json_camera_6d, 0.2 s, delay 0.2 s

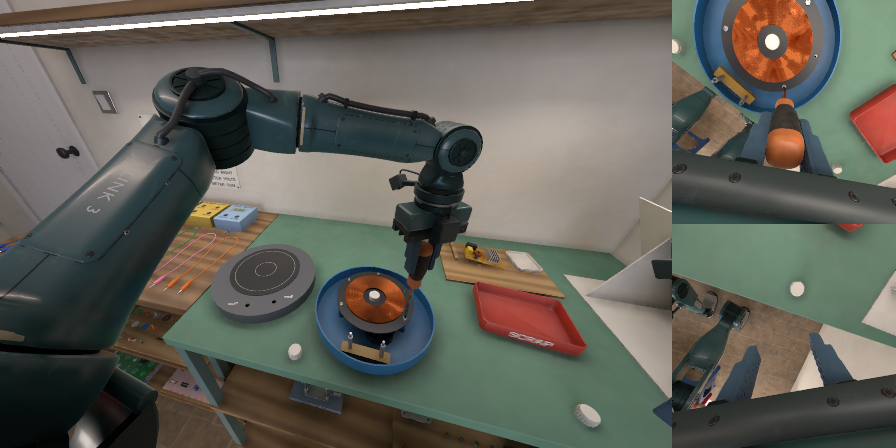R 410 209 260, 1 86 51, 95 -17 27, 56. L 154 74 413, 0 86 51, 96 -14 24, 29. Base. Camera 487, 0 -86 -51
{"right": {"position": [0.410, 0.209, 0.260], "rotation": [-0.322, -0.477, 0.818, 0.947, -0.169, 0.275], "gripper": 0.056}, "left": {"position": [0.154, 0.074, 0.413], "rotation": [-0.280, -0.490, 0.826, 0.960, -0.139, 0.243], "gripper": 0.029}, "base": [0.000, 0.000, 0.000]}

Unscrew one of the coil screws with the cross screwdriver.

{"right": {"position": [0.409, 0.208, 0.259], "rotation": [-0.322, -0.477, 0.818, 0.947, -0.168, 0.275], "gripper": 0.056}, "left": {"position": [0.154, 0.076, 0.415], "rotation": [-0.736, -0.350, 0.579, 0.676, -0.368, 0.638], "gripper": 0.000}, "base": [0.000, 0.000, 0.000]}
